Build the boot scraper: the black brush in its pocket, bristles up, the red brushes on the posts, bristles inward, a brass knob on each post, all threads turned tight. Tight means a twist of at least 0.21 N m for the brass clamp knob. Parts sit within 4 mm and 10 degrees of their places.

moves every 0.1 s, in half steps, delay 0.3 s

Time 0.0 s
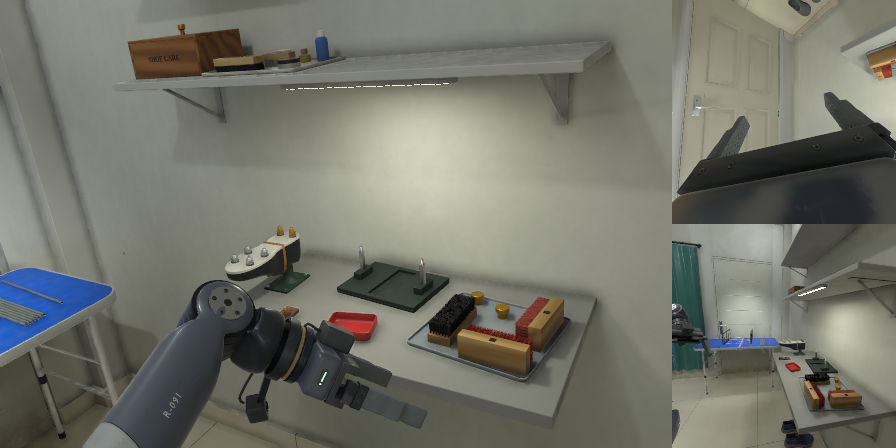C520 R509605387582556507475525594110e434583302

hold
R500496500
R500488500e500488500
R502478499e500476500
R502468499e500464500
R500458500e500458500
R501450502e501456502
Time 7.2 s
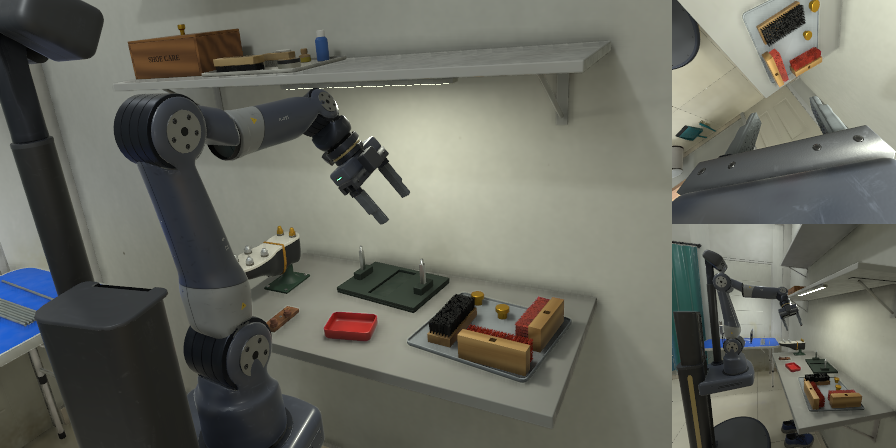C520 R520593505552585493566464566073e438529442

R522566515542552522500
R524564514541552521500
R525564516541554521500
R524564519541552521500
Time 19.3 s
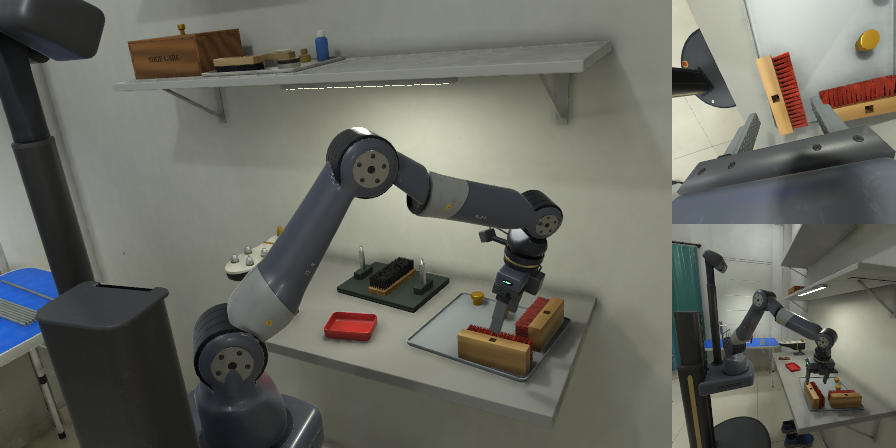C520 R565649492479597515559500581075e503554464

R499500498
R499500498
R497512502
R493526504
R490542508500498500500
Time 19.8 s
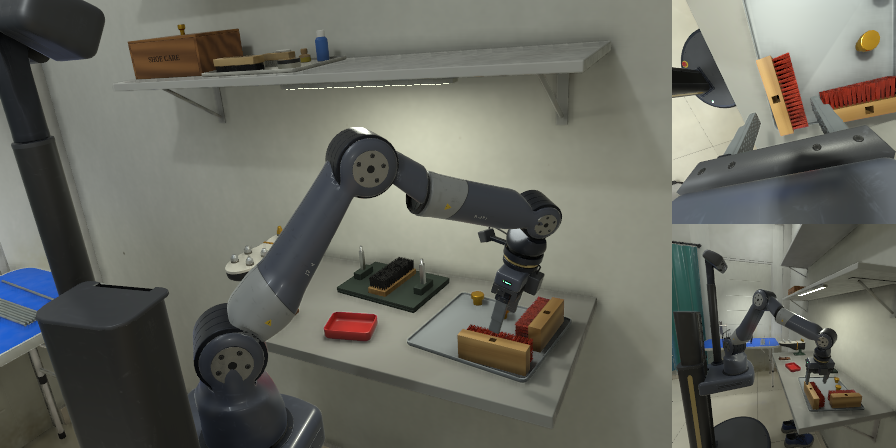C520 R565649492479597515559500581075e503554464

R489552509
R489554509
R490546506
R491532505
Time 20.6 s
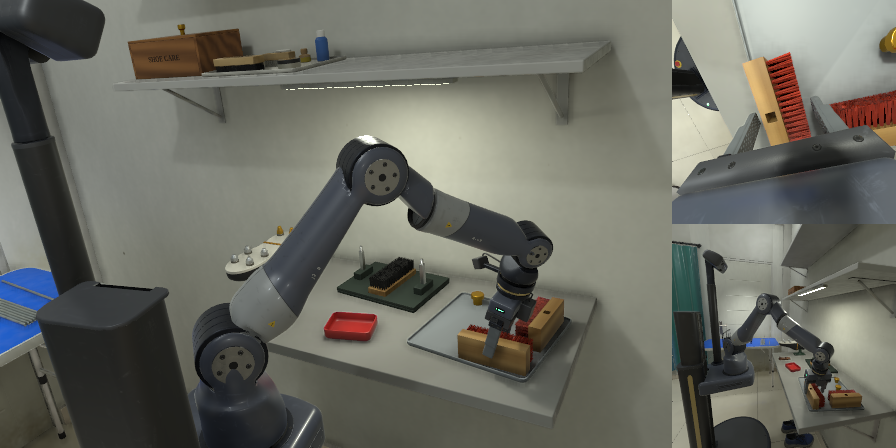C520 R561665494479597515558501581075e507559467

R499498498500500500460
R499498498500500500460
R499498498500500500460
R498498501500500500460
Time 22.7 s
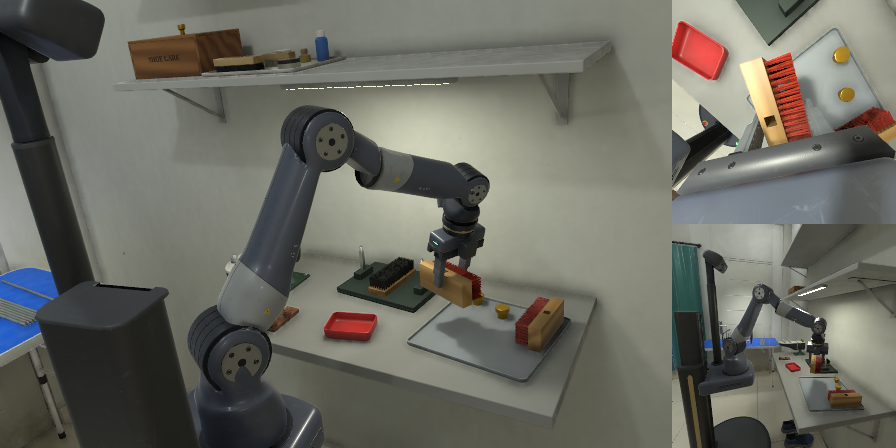C520 R543640528489597523590500543055e484543475

R448486588501546502500
R448488588500548500500
R448490588500548500500
R450490587501546502500
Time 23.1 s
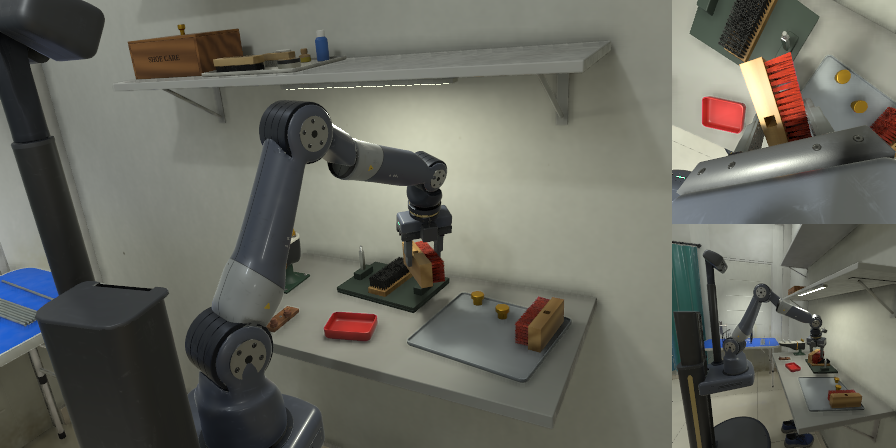C520 R531636548498597526600500509055e476542481

R448492588503546501500
R447494586502546499500
R447496586500546500500
R449498586501544502500
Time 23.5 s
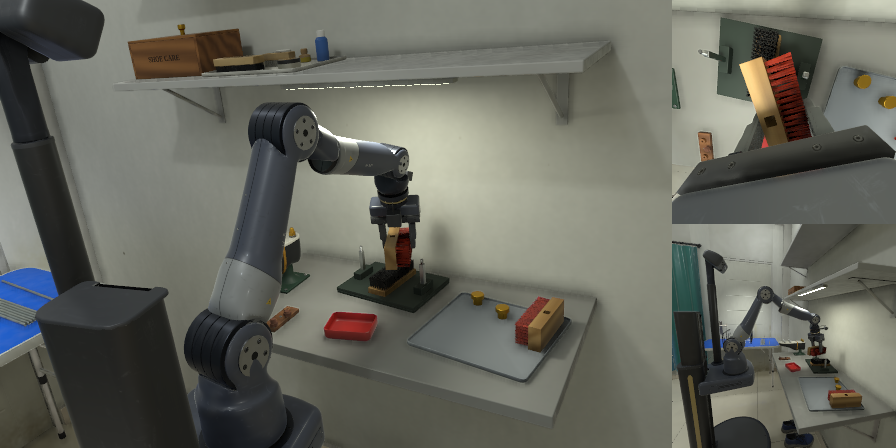C520 R520635568507597524596500473055e471544490

R452504582503534501500
R456510573502522499500
R467516552500512500500
R482518529
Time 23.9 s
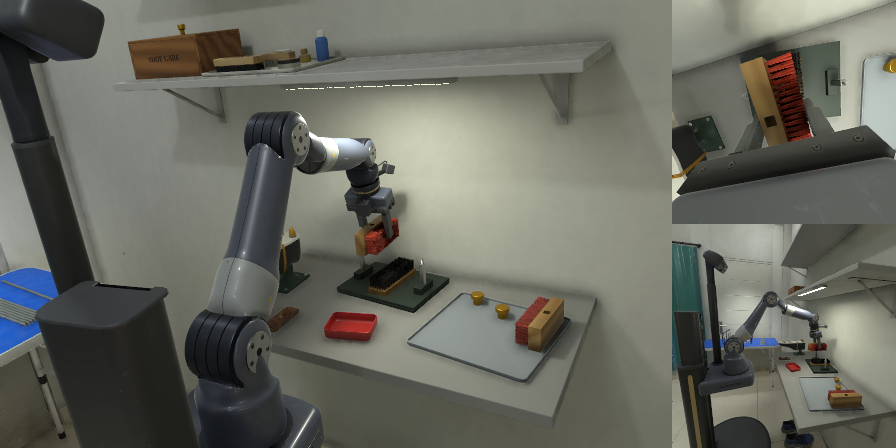C520 R509635588515597521582500443055e466552503

R492512511
R498502501
hold
hold
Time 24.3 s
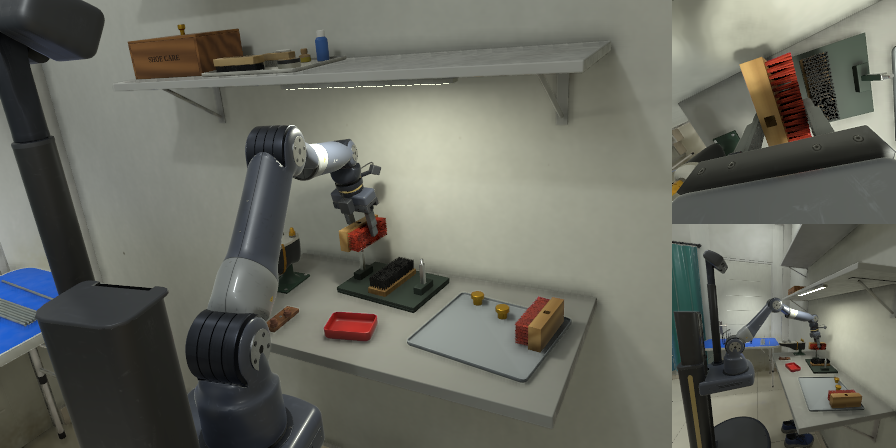C520 R503639598517597519578499437055e465557510

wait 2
R503496496
hold
R502498495
hold
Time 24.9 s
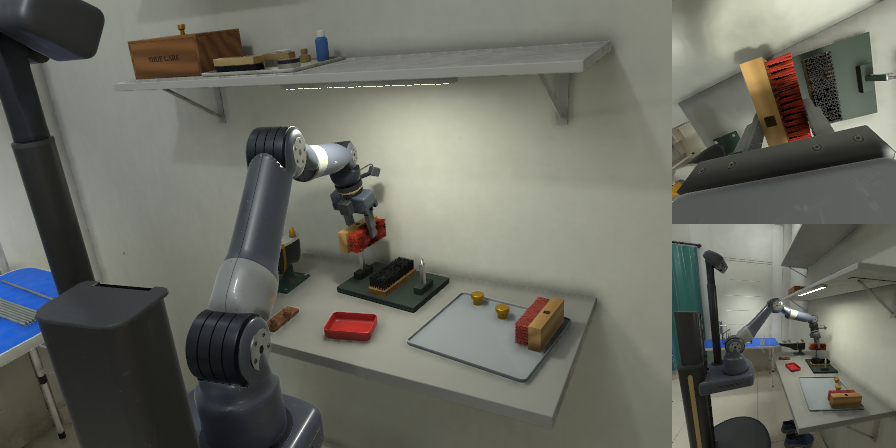C520 R503639598516597520578499437055e465557509

hold
hold
R502506499
R502514499503500501500
R502518499
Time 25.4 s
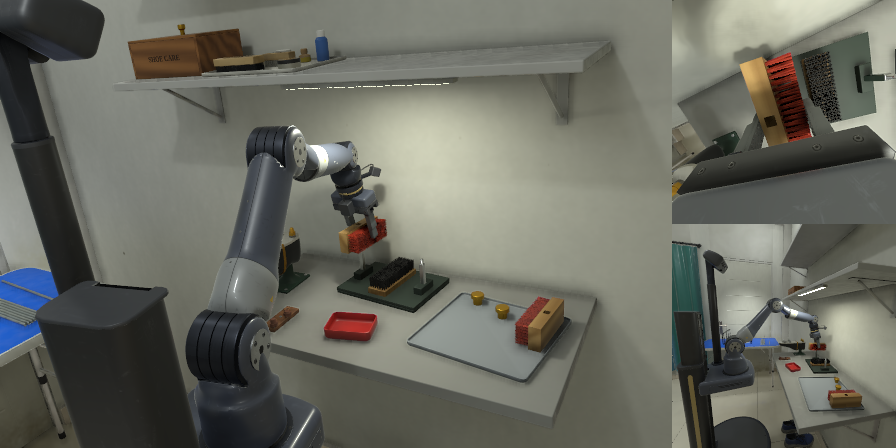C520 R503639597516597520578500437055e465557509

R499518498
R499518498
R499520498
R501530497
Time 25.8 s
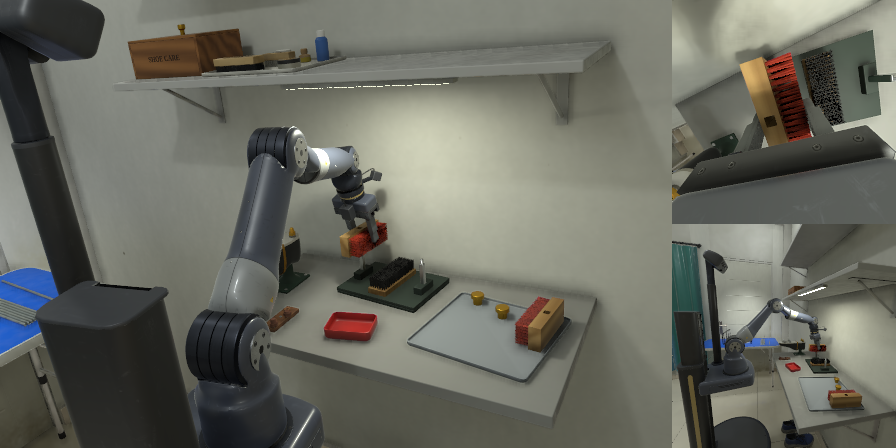C520 R503643598516596521578500437055e465558510

R501542497
R502546499
R501542497
R501530497
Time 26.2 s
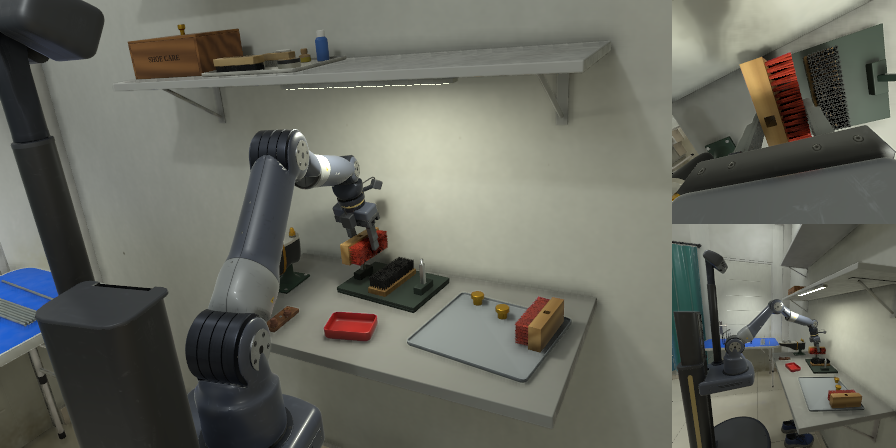C520 R503650598516596521578501437055e466560512

R501520497
hold
hold
hold
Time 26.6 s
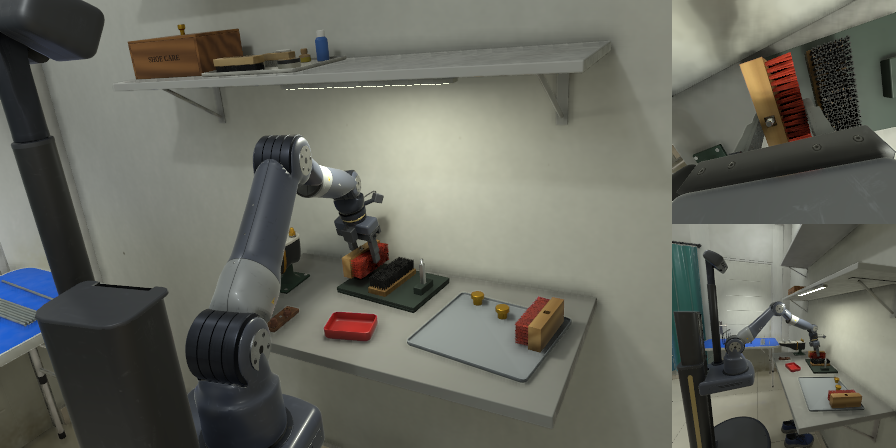C520 R503658598516596521578500437055e467562514

R501498497500500500514
hold
hold
hold
hold
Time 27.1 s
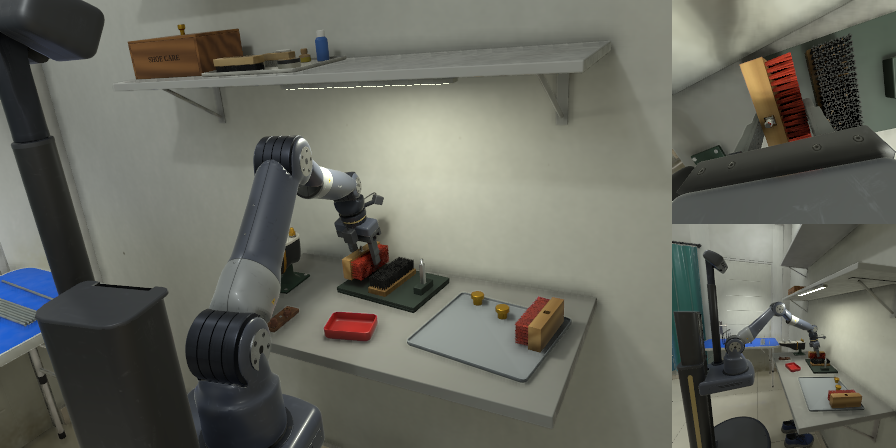C520 R503658598516597521578500437064e467563514

hold
R499478498500500500506
R501456493
R507432480
R518418467
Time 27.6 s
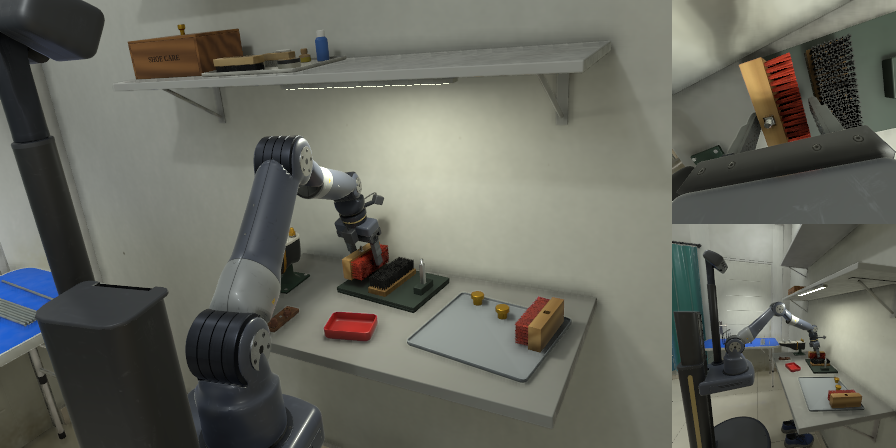C520 R503657598516597521578500437073e467562514

R535420451502500499500
R549438436503500498500
R564456426503500496500
R572470419504500495500
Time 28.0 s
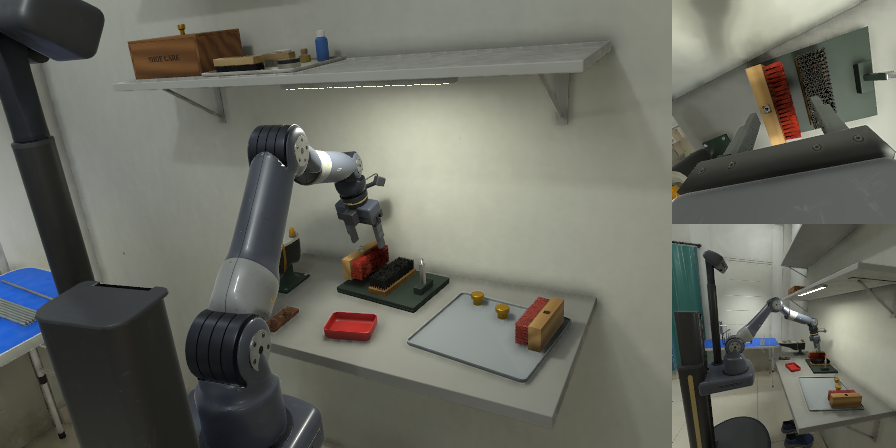C520 R507641591516596521578501437075e466553505

R572486419
R573494421503500496500
R575502421504500495500
R573506421504500495500
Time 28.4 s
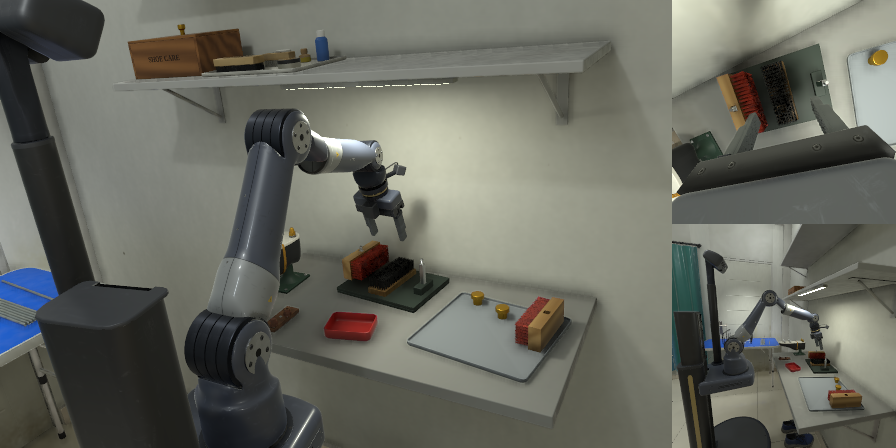C520 R522634575519595524578501437075e470546493

R573510421504500495500
R575514421504500495500
R575518421503500496500
R575518424503500496500
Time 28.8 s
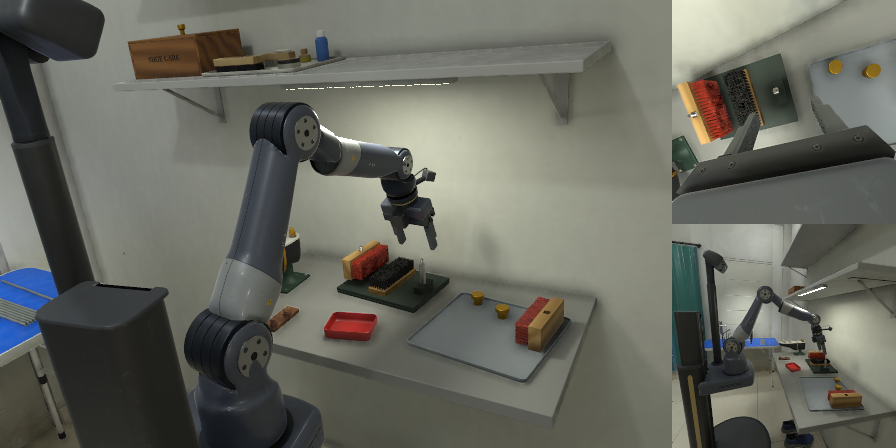C520 R538635557522594527578500438075e474543484

R575518424504500495500
R574518422504500495500
R574518422505500497500
R575518424505502497500
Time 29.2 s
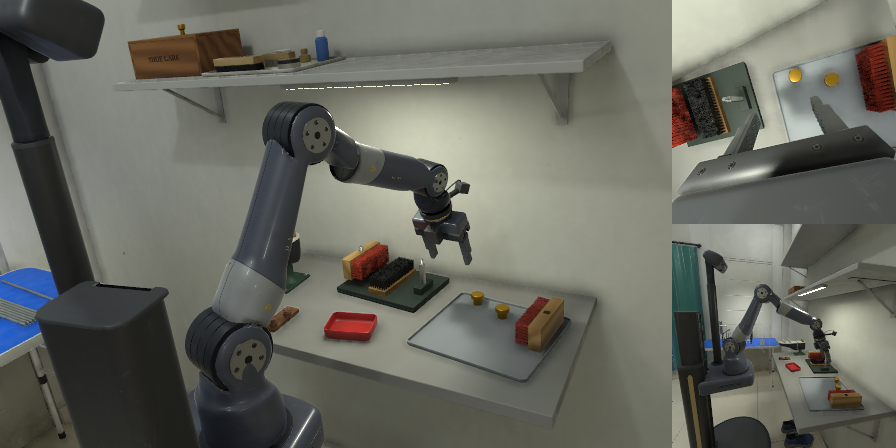C520 R554639541524592530578500438075e481543478

R576520426503502496500
R574522427503500496500
R570522429503500496500
R565522436
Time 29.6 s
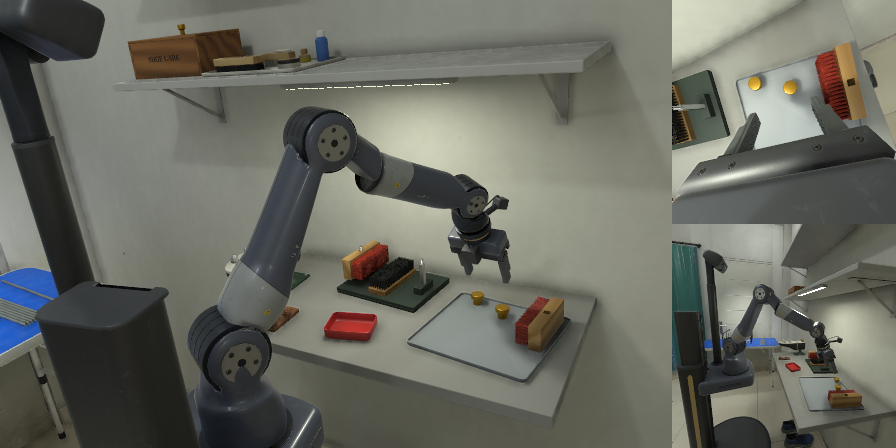C520 R571644524526591533578500437075e490546472

R550522454501500497500
R533518473
R516510487
hold
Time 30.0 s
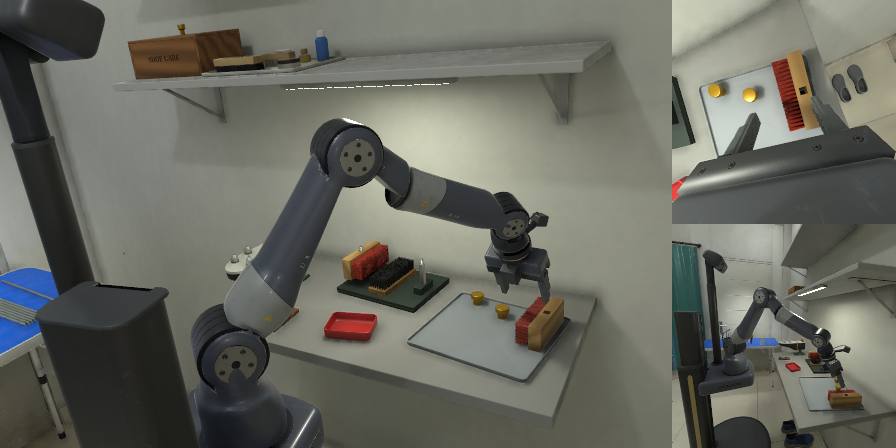C520 R585649511528590534578500438075e500551467

hold
hold
hold
hold
R497498502
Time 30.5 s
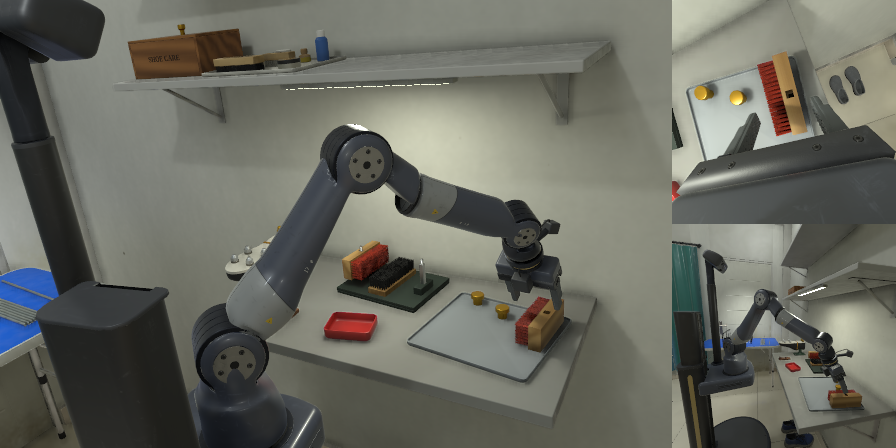C520 R587650509528590534578499437075e501553467

hold
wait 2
R504518507
R509538516
R514556522
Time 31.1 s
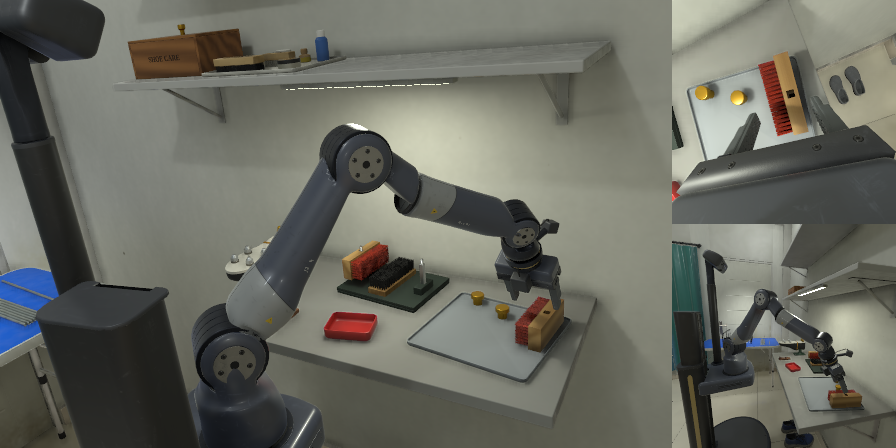C520 R587650509528590534578499437075e501553467

R518560524500500500500
R513550520
R510532513
R505514504
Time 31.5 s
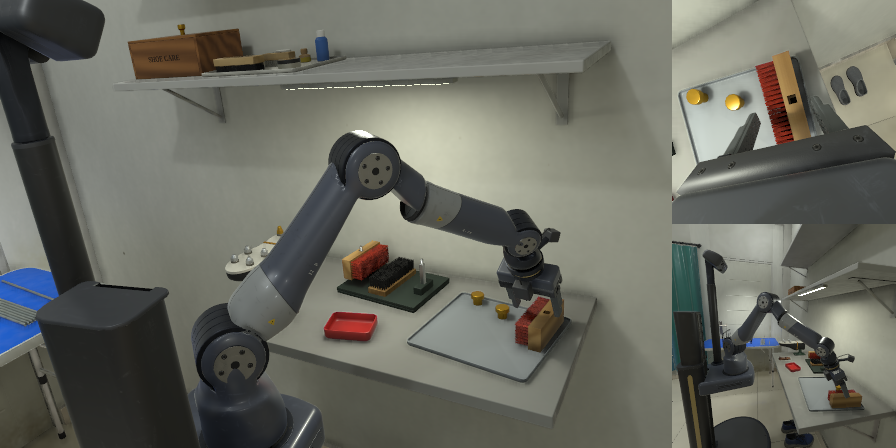C520 R589660513528590534578500438075e507560470

hold
hold
R497498499
R497498499500500500460
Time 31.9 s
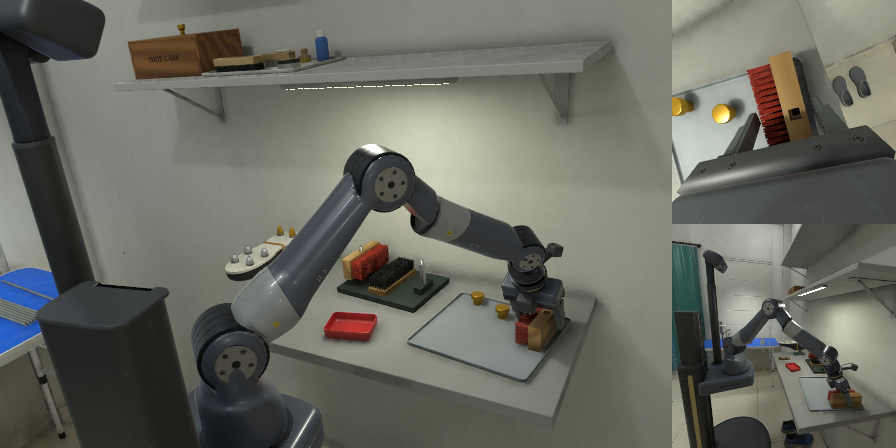C520 R591666515528590534578500438075e510563472

R498498501500500500460
R500498500500500500460
R499498498500500500460
R497498499500500500460
R497498499500500500490
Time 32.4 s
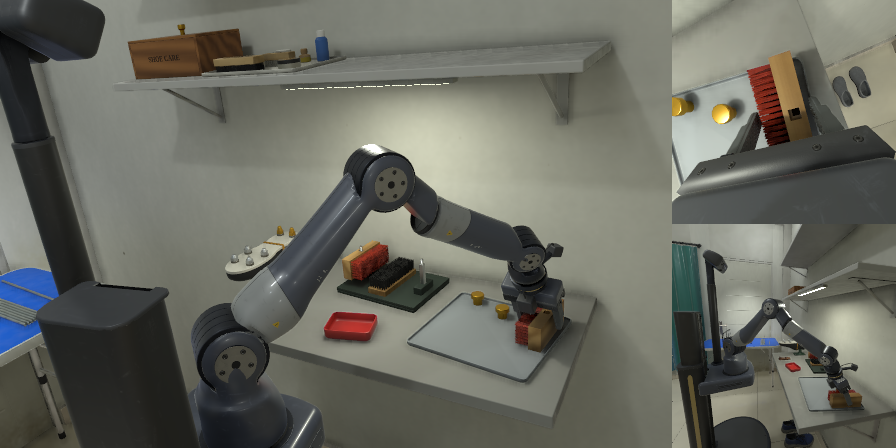C520 R591666515528590534578500438061e510563472

R497496499500500500490
R497480499500500500490
R497460502
R482444517
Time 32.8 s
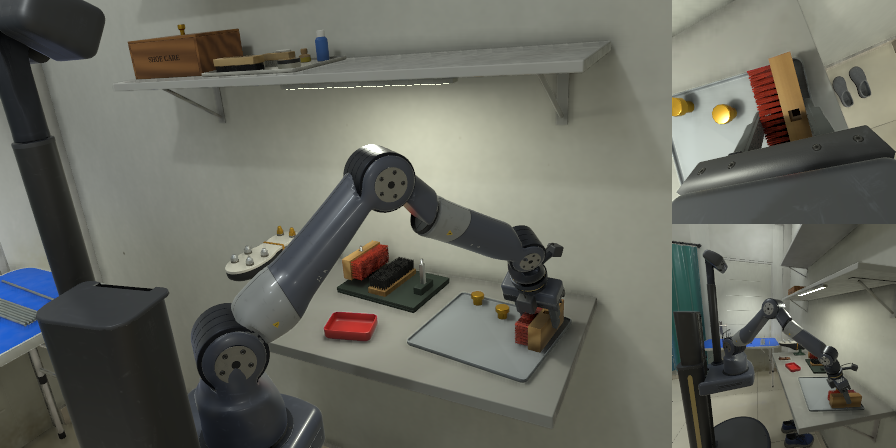C520 R591666515528590534578500438055e510563472

R464438534
R448440550
R437448560
R434458566
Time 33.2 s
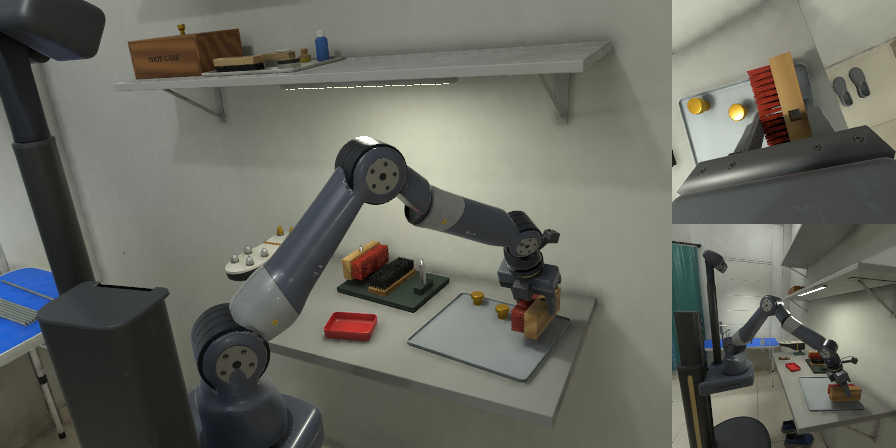C520 R587656519528590534578500438055e504557472

R434464566
R431468566
R431468568
R432472567501500502500
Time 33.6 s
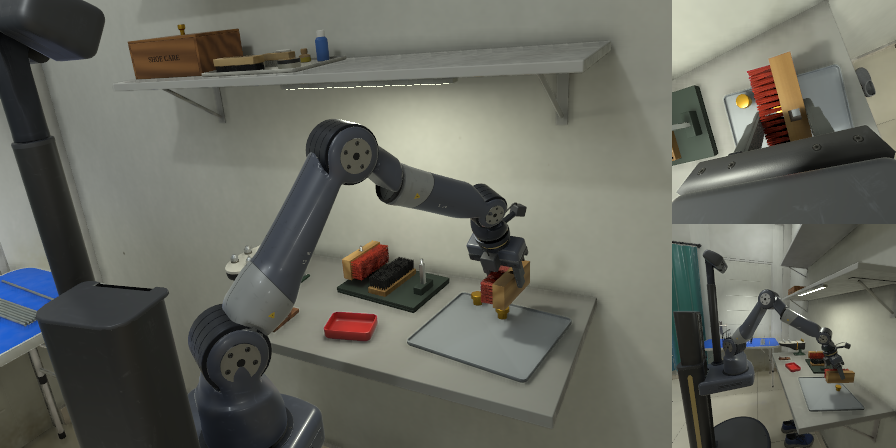C520 R574646533528590534578499437055e493550477

R432472567
R431474568
R431476568
R429480569
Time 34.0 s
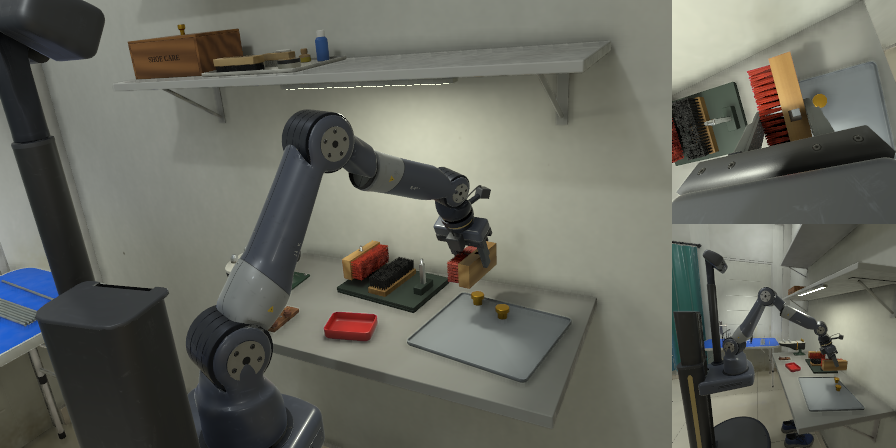C520 R559640549527590534578500437055e484546482

R432482567
R436490566
R441500558
R458512539
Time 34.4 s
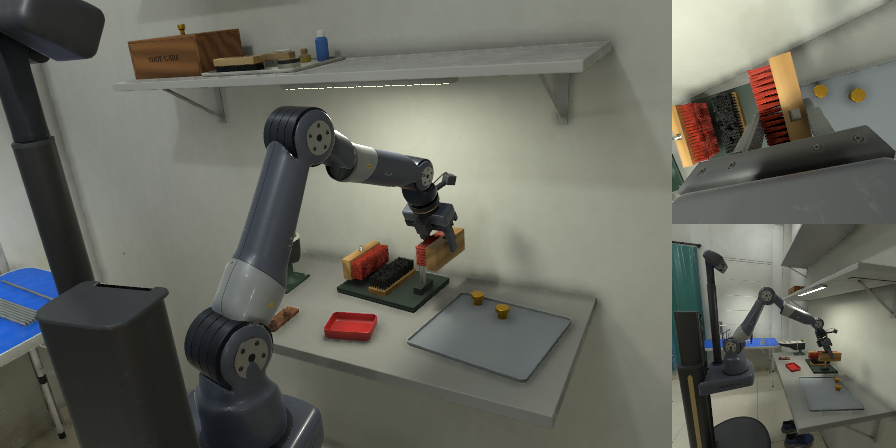C520 R544636564527590534578500438055e477545487

R476516523
R490512508
hold
hold
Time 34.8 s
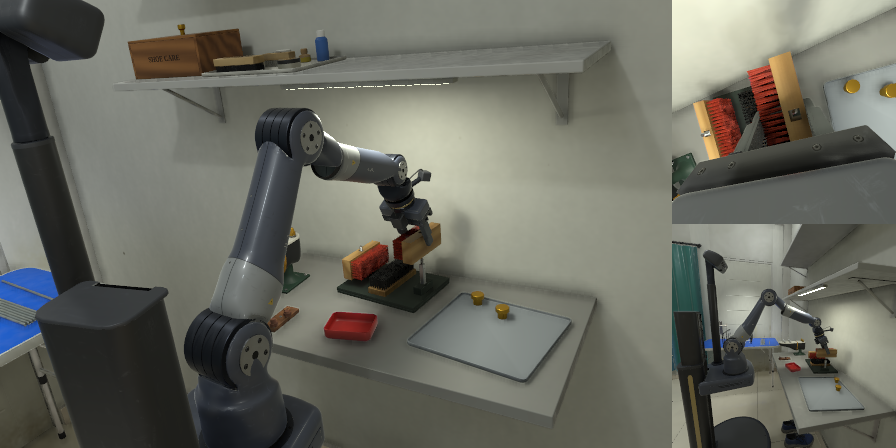C520 R534638574527590534578500438055e474547492

hold
hold
hold
R503496496
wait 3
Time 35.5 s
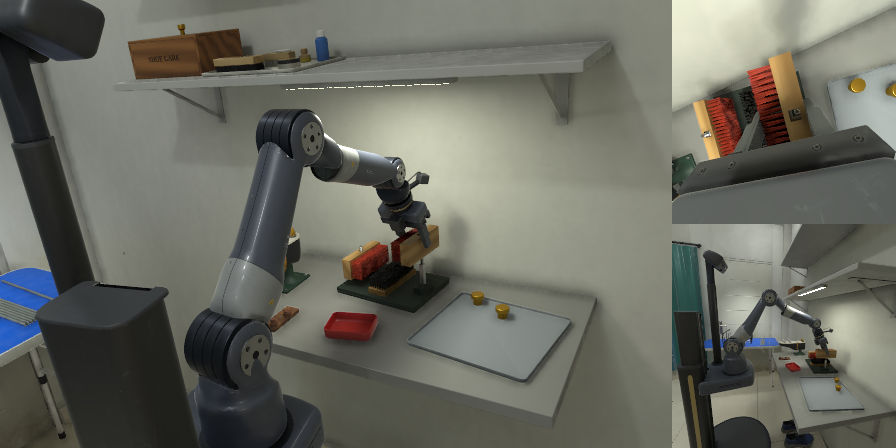C520 R534639574527590534578500438055e474547492

R499506498
R502514499
R502516499501500497500
R499516498
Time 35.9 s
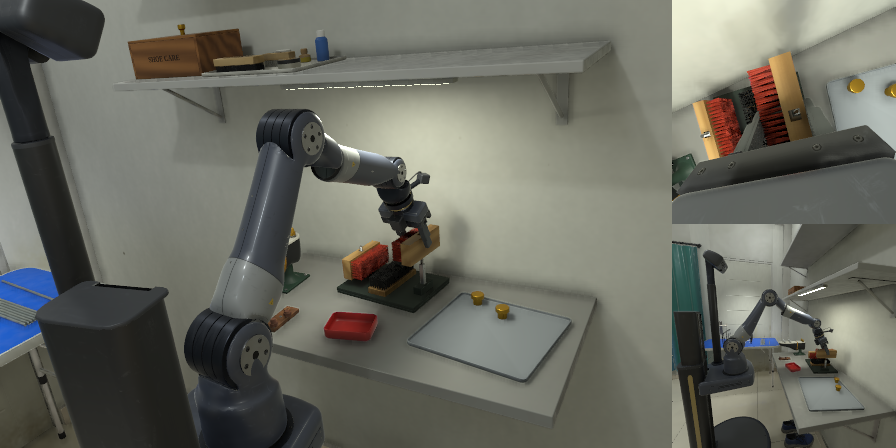C520 R534639574527590534578500438055e474547492

R499516498
R501516497
R501518497
R499524498
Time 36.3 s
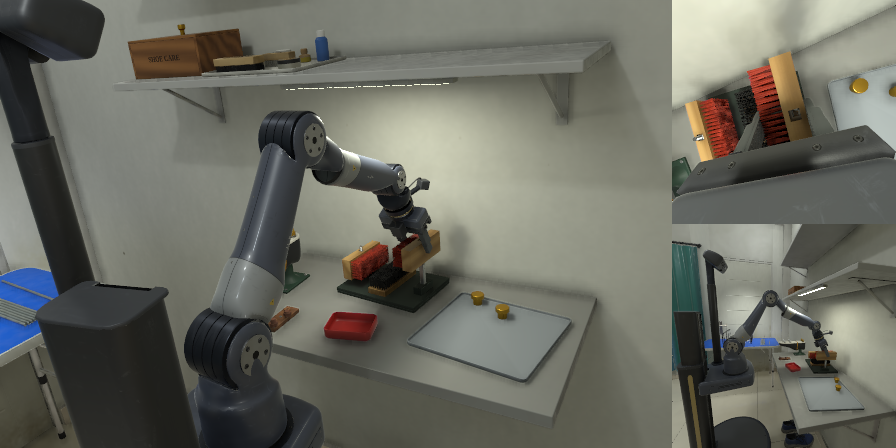C520 R535644574528589535578500438055e475548494

R500540500500500500500
R503548501
R502540499
R501536502
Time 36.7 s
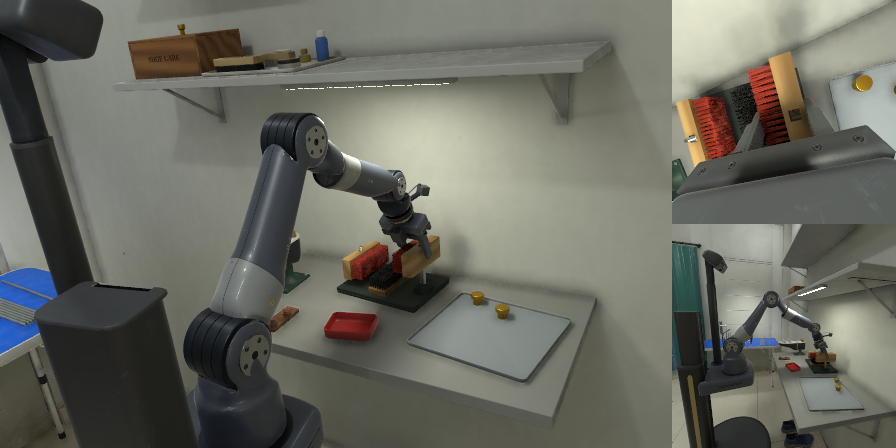C520 R534650574528590534578499438055e477550496

R501526502
R501514502
hold
hold
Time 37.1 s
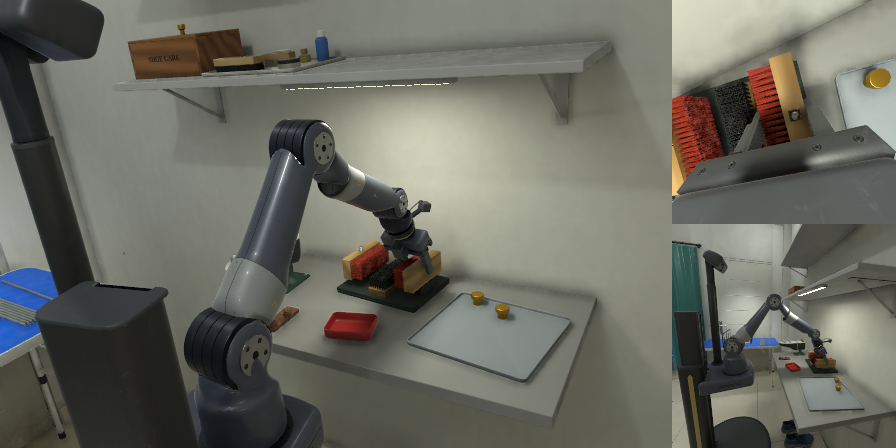C520 R534658574528590534578499437055e478553498

R500498500
hold
hold
hold
R499498498
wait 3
R499498498500500500514
hold
hold
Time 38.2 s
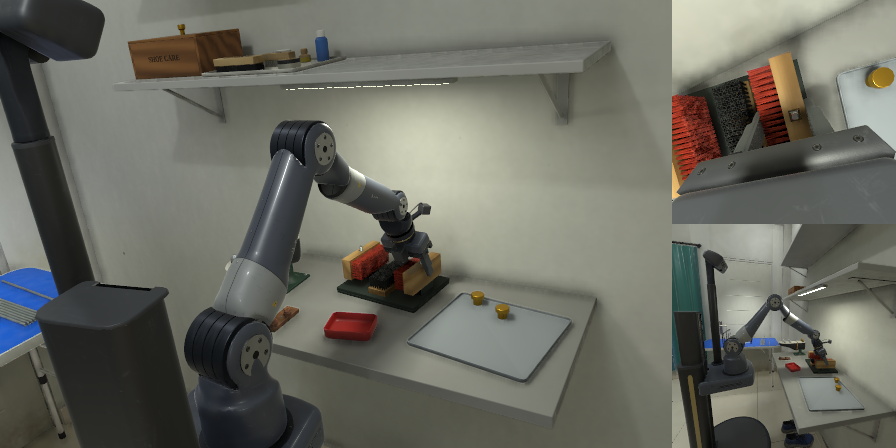C520 R534658574528590534578499438055e479553499

hold
hold
hold
R500482496
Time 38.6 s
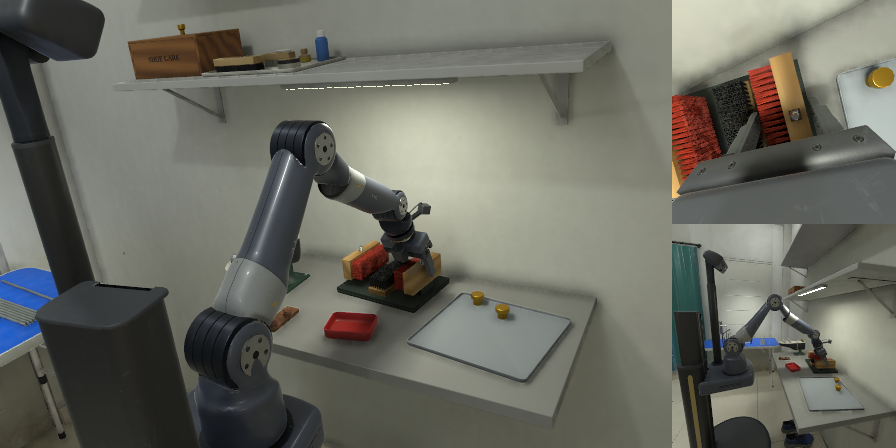C520 R534658574528590534578499438069e478553499

R499460494500498500500
R499432487495490498500
R503414477485476497500
R521416463473456497500
R543438453465438499500
